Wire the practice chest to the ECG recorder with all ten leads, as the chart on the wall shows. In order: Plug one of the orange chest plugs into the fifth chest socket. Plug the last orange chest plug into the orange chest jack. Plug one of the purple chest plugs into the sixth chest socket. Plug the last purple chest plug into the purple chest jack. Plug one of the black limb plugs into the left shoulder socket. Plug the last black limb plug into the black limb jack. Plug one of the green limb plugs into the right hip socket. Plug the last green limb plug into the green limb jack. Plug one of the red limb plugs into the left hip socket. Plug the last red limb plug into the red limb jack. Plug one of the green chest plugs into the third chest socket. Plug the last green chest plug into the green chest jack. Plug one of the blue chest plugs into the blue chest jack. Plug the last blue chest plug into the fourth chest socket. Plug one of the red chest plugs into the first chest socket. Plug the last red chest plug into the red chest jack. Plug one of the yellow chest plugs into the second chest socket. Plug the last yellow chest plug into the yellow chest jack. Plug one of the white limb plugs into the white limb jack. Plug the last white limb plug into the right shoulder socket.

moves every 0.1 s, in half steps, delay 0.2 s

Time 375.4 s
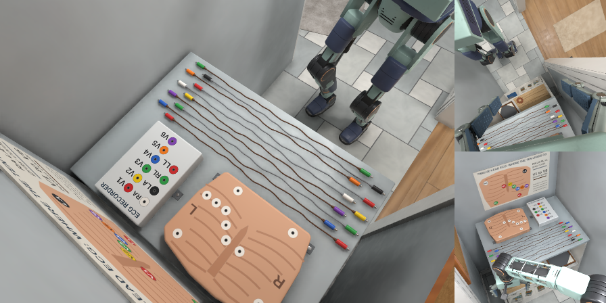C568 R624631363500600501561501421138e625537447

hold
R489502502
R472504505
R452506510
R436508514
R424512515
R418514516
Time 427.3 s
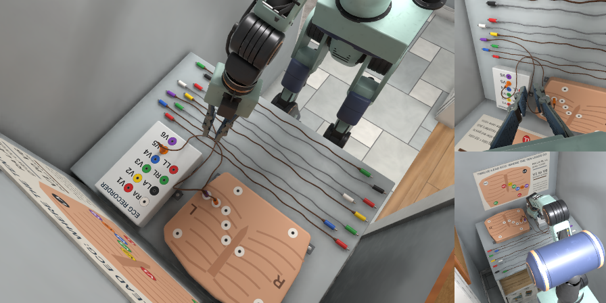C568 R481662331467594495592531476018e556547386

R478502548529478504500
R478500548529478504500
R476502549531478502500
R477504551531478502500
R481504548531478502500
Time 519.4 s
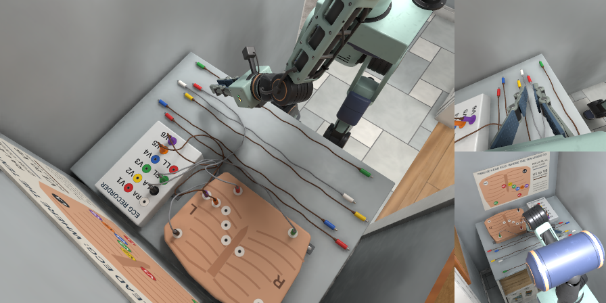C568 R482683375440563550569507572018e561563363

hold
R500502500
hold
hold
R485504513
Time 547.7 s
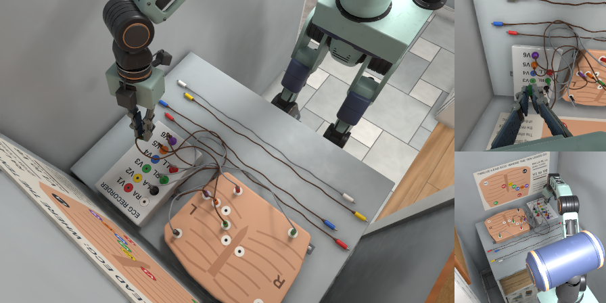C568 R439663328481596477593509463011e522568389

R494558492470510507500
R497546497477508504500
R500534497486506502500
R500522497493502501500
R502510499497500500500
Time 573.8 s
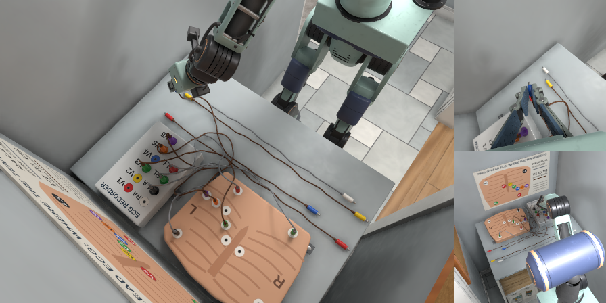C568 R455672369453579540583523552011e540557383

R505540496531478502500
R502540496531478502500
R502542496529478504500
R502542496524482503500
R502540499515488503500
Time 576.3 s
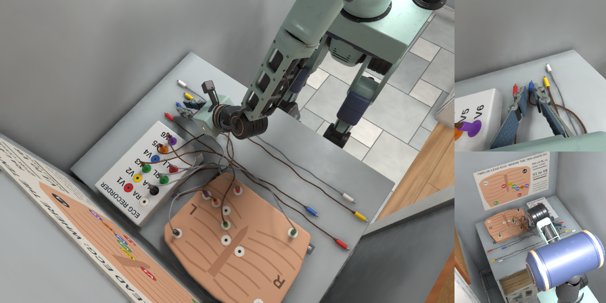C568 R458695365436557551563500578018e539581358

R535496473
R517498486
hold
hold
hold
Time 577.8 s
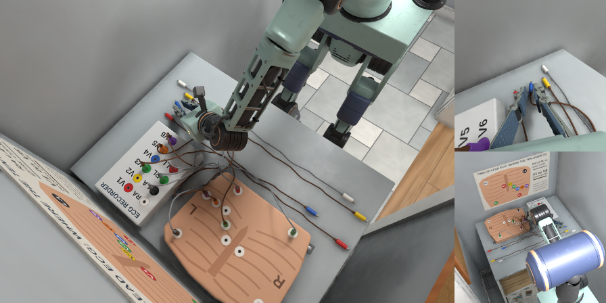C568 R454695366449558564578500563018e533587358

R494516505
hold
R500504500
hold
hold
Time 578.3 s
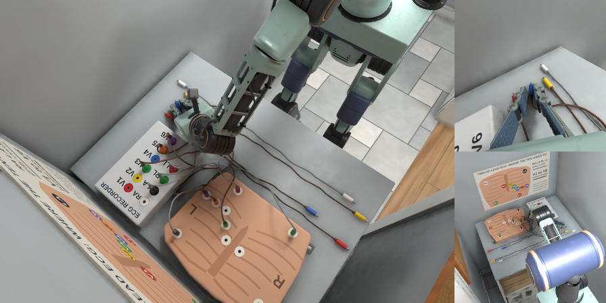C568 R451699369454557568583500556018e529593359

R500504500500500500491
R500504500500500500491
R500504500498498501484
hold
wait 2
R497494497499500498500
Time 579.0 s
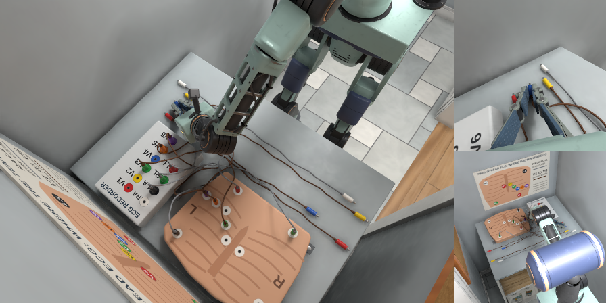C568 R451699369453557568582500557011e529593358

R496480493497502500500
R497462490493504501500
R498450488487508500500
R497444490479514500500
R495444491472518501500
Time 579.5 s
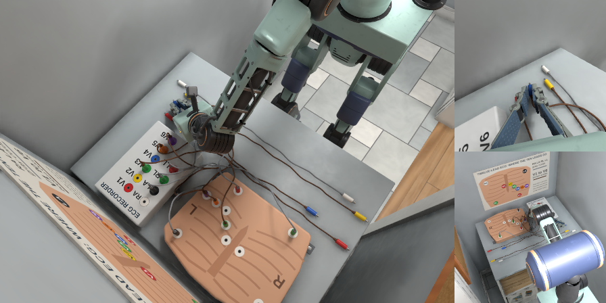C568 R451696368454558567583501556011e530590360

R495444491469518500500
R495446488469518500500
R494446487469520500500
R494446484469520500500
R494448484469518500500
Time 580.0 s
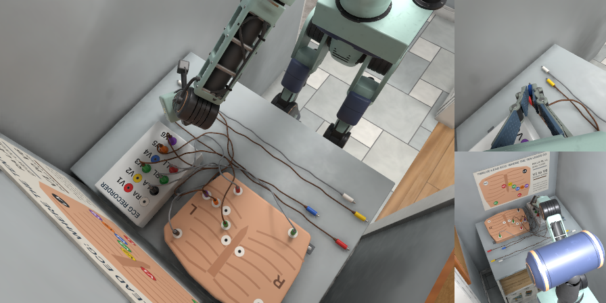C568 R450680365463574556590515540011e530575371

R494452481469518500500
R495454475467520502500
R494458471469520500500
R493462467469518500500
R493468464469518500500
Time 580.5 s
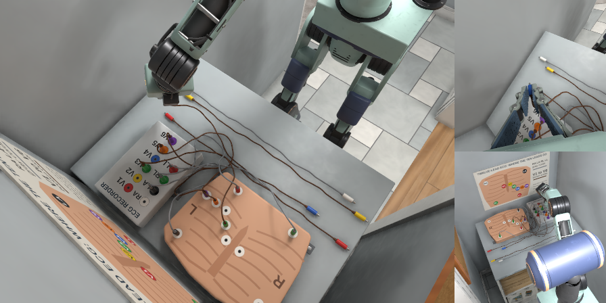C568 R448666360471588537595524517011e531564382

R495476457467518502500
R494484456469520500500
R495492454469520500500
R494498453467518502500
R494504453467518502500
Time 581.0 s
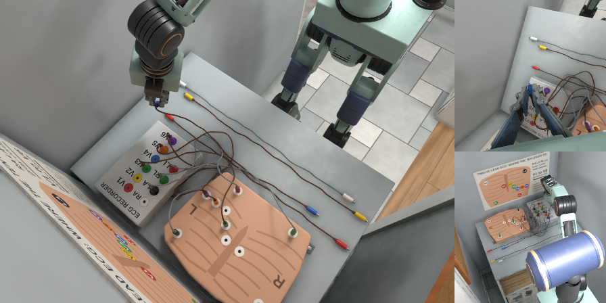C568 R447658349475596514596527491011e530561388

R494510456467518502500
R494520456467518502500
R493526461469518500500
R493536467469520500500
R491544474467520502500
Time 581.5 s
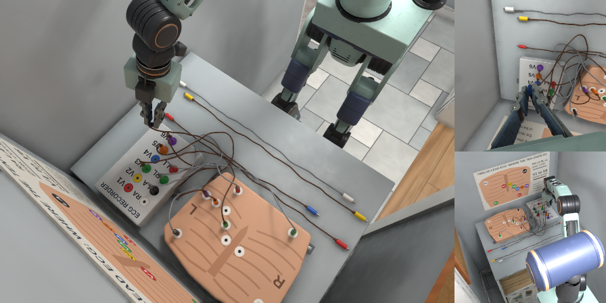C568 R445660336474596490592522467011e529560392

R492548481467518502500
R491550487467518502500
R492552491470518502500
R492550494473516502500
R495540494479512503500
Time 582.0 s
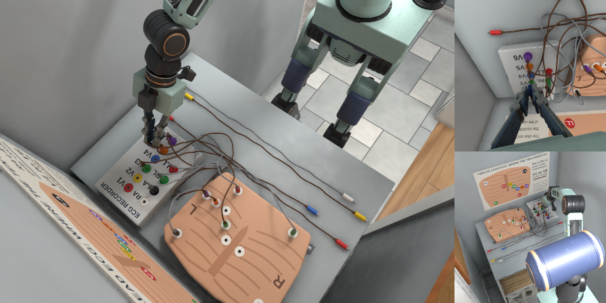C568 R443672329469589467584509446011e524562396

R497532497484508500500
R497516500
R500508500
R500502500500500500500
R500500500
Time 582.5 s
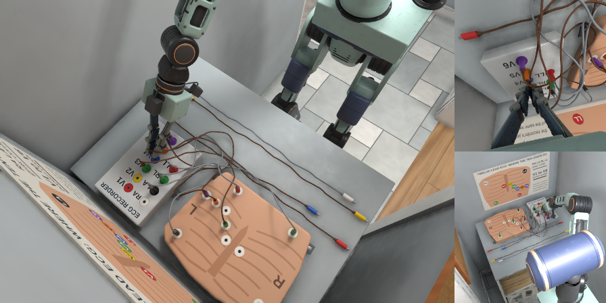C568 R441682328464582456578500437011e517567403

hold
hold
R500504500
R500508500
R500510500
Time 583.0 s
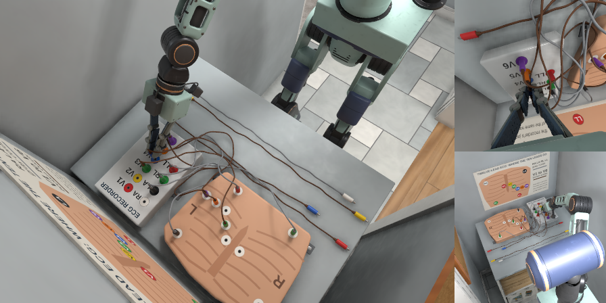C568 R441682328464582456578500437011e517567403

R500512500
R500514500
R501516502
R501518502
R503522503
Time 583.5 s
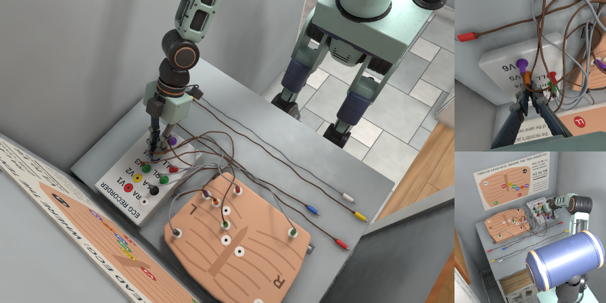C568 R441684328464582456578500437011e515569402

R503524503
R503526503
hold
hold
R501512502
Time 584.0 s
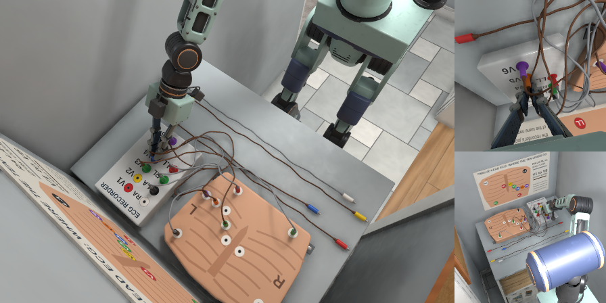C568 R441687328463581455578501437011e514570403

R501506502
R500502500
R500498500
R500496500
hold
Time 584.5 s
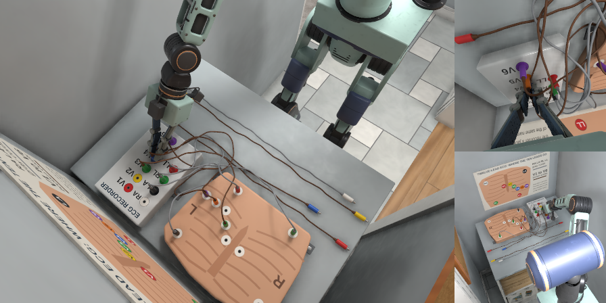C568 R441687328464582455578500437011e515570402

hold
hold
hold
hold
hold
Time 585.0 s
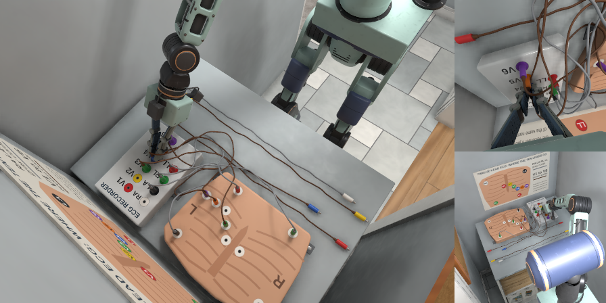C568 R441687328464582456578500437011e515570402

R501496502498500501510
R501496502498500501507
hold
R500502500
R501498502
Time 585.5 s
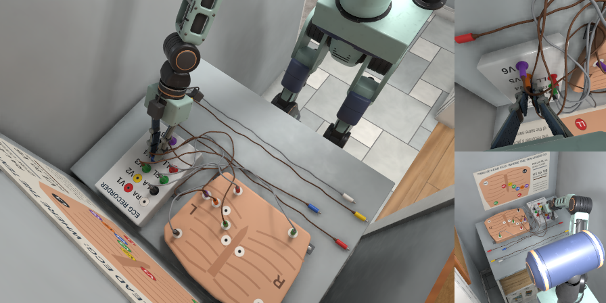C568 R441686328464582455578500437018e515569402

R508486509
R516468518
R521452527500502497500
R525444529502504493500
R529442528502508487500
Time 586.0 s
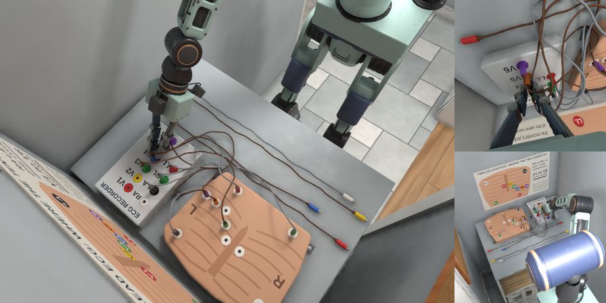C568 R443683330464582455578500437018e517566404

R535444523503512479500
R544448515504516473500
R554456504505518469500
R562468492507520468500
R564482482507520468500
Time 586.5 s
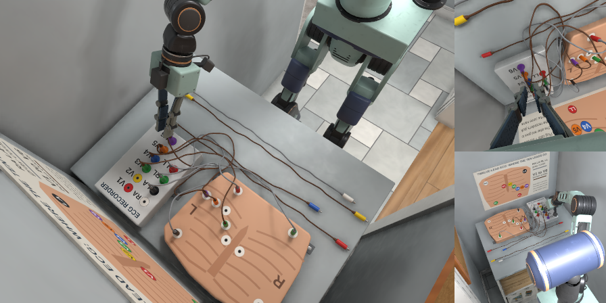C568 R452667337472587460571491430018e529554407

R566492475505520469500
R565496471505520469500
R563500470504520468500
R565502468504520468500
R565502468506522466500
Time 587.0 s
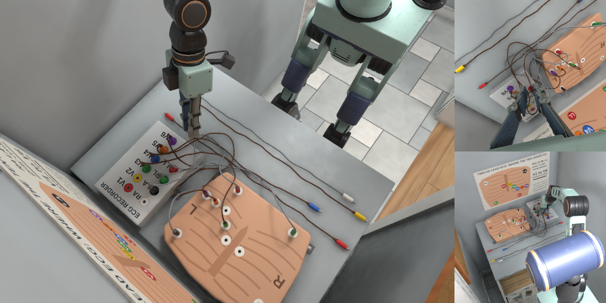C568 R468662333489594468553478418018e536551400

R563500470505520469500
R563502470505520469500
R562502471504520468500
R563502470504520468500
R562502471504520468500e487516490
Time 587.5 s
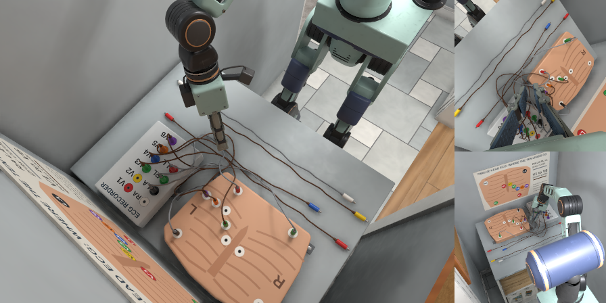C568 R487662324513595472525470408018e536554394

R562502471504520468500e487516490
R559504474505520469500e487514488
R562504471505520469500
R562508471504522468500
R558516472504522468500
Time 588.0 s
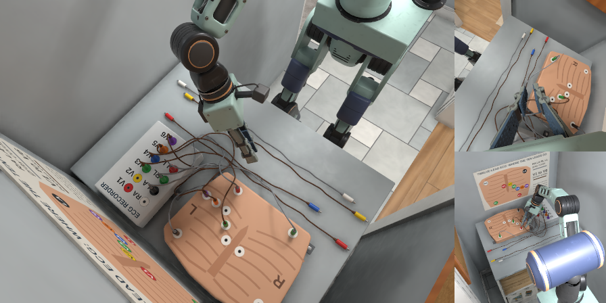C568 R504663316535589472497471404018e533558390

R552526474504520471500
R546540477504520471500
R540552479504522468500
R528562484504522468500
R519566489502520469500
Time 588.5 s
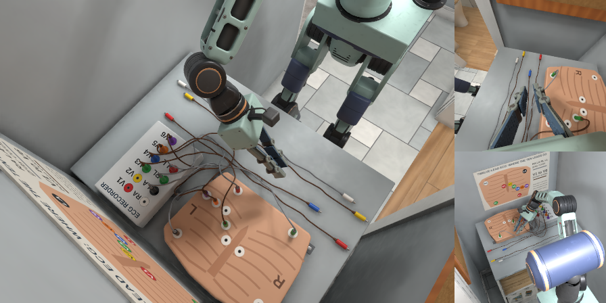C568 R519669308554578467471480406018e528564386

R512568492502520469500
R503562495504520473500
R502548499503516479500
R502532499503510485500
hold
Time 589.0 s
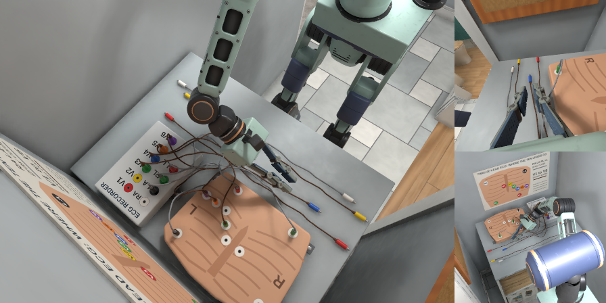C568 R524686305567561458450496414018e516580383

R500504500500502500500
hold
hold
R518506490500502500500
R536512480500504500500
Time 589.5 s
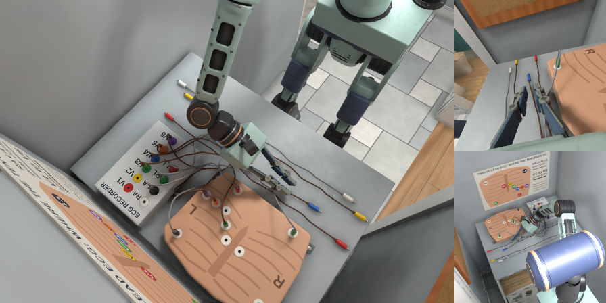C568 R525690305569557455445500416018e513585383

R543514476500504500500
R543514477500506500500
R540516479
R539518478500504500500
R531522481500506500500
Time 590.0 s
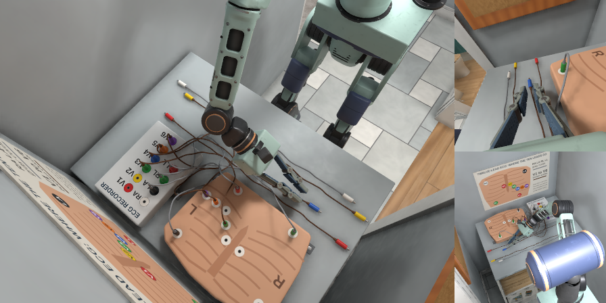C568 R533693300567557453443500418018e514585381

R521522487500506500500
R513520494
R507516496
R502508499
hold
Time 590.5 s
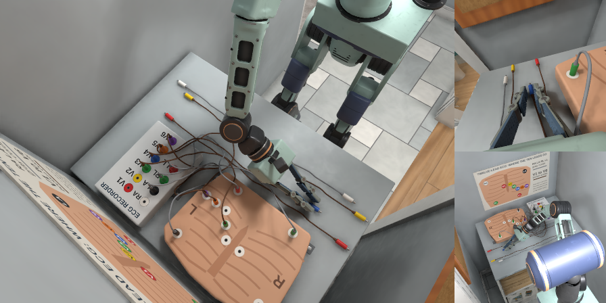C568 R540699296565557450439500420018e514588378

hold
R499502498501500502491
R499502498501500502491
R499502498500500500491
R500502500500500500488
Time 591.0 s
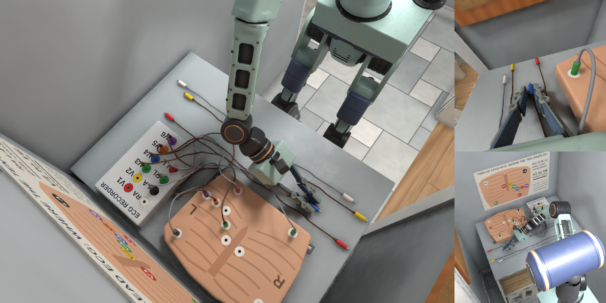C568 R541700296565557451440500420016e514588378

hold
hold
R497494500
R494480500500498503500
R490460501501496507500
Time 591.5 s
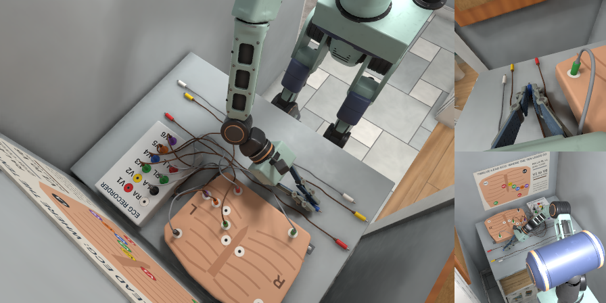C568 R541700296565557450439500420011e514588378

R489442499502492514500
R486436496503488521500
R483432496503484529500
R485434495504482533500
R483436496503482534500
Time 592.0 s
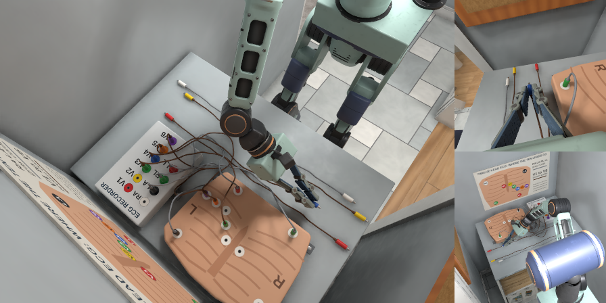C568 R537686295560566456446493416011e521577378

R480438496503482534500
R475438498503482534500
R471444496504482533500
R466450497504482533500
R458454497503482534500
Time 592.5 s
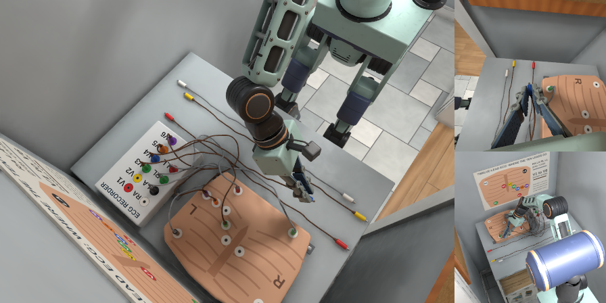C568 R532671294544583465463482409011e538561379

R453462498503482534500
R449474499504482533500
R446482499504484533500
R442488500503484534500
R442496500503482534500
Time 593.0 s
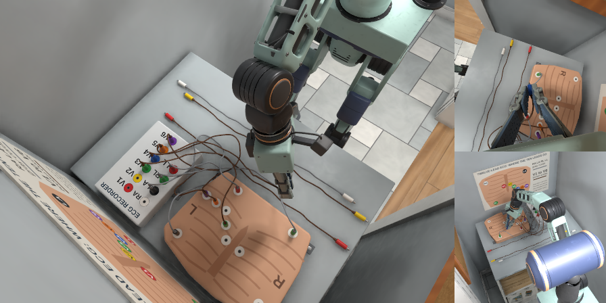C568 R520659294521594474485477404011e547555379

R442502500503482534500
R442506500504482536500
R446512499503482534500
R448524497503484534500
R455538496503484534500
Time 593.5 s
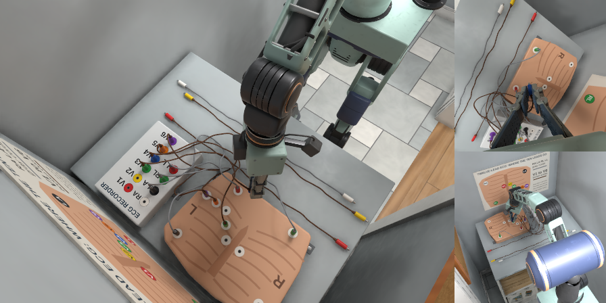C568 R503659294491597479512480403011e552555376

R462550496503482537500
R472558495503482537500
R482562494503484534500
R488562495503484531500
R492556494502486527500
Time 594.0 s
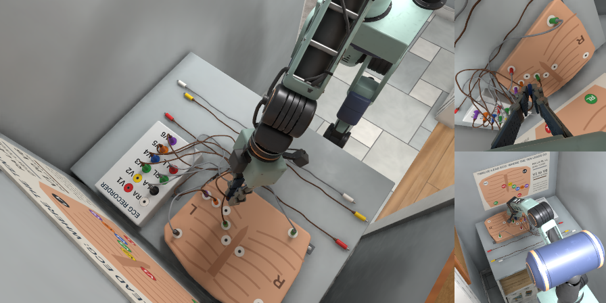C568 R492671293464591478533490406011e557558370

R495544497501490523500
R496532498500494516500
R499518498501496507500
hold
hold
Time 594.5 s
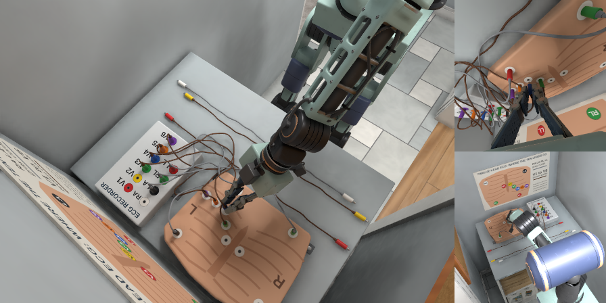C568 R490682291449582475543499410011e569566357

hold
hold
R498504501
R498506501
R498510501
R500512500
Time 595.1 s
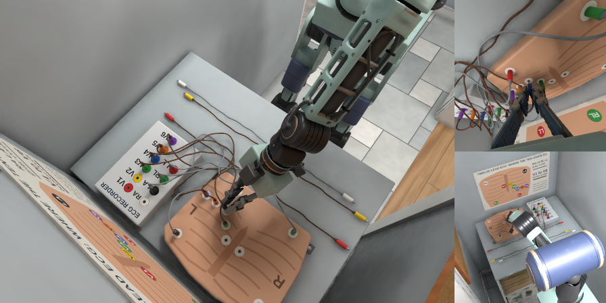C568 R489683291449582475544500410011e570566357

R501514502
R501516502
R504520502
R504524502
R504526502
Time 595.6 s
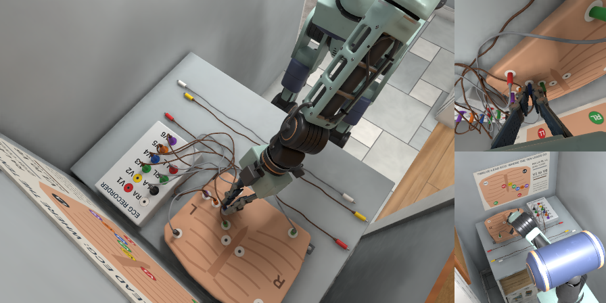C568 R489685291448582474544500410011e570568355

R504528502
hold
hold
R501516502
R501510502
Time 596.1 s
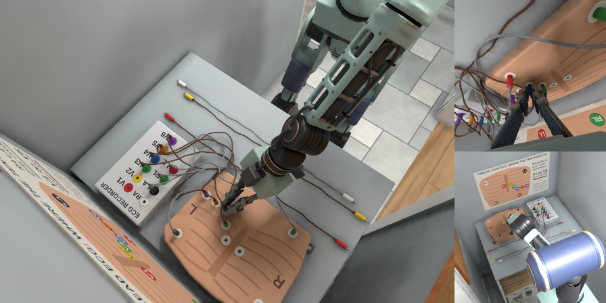C568 R490687291447581474544500410011e572570353

R500506500
R500502500
R500500500
hold
hold
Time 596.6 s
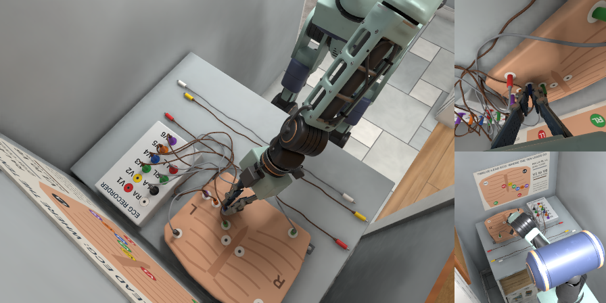C568 R489687291448582475544500410011e570569354

R500500500500500500510
R500500500500500500507
hold
hold
hold
hold
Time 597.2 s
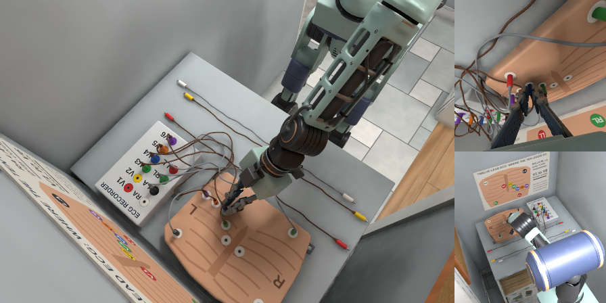C568 R489687291448582475544500410011e570569354

hold
hold
R504494502
R511482507
R520468512
R527460514500502497500
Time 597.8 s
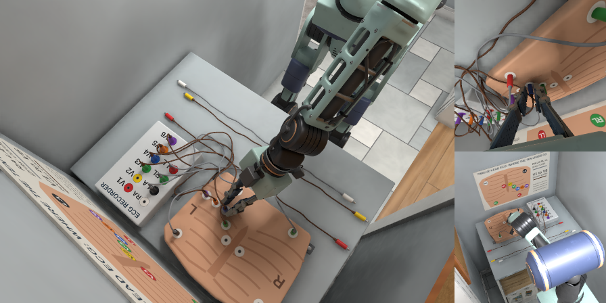C568 R490686291449582475544500410018e570568355

R529452512499504493500
R527450514498508486500
R529452512497512479500
R532454510497516471500
R536456506497518469500
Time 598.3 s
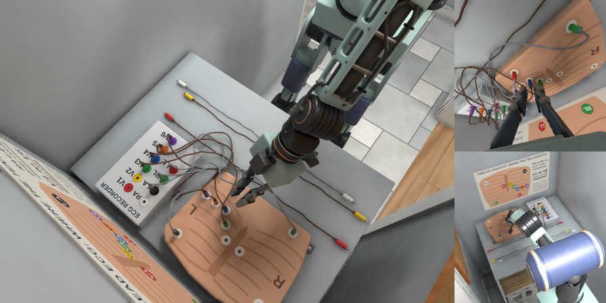C568 R497675295452584475541496409018e572558364

R541462499496518467500
R549470495496518464500
R550478491496518464500
R549484487496518467500
R551492486496520467500
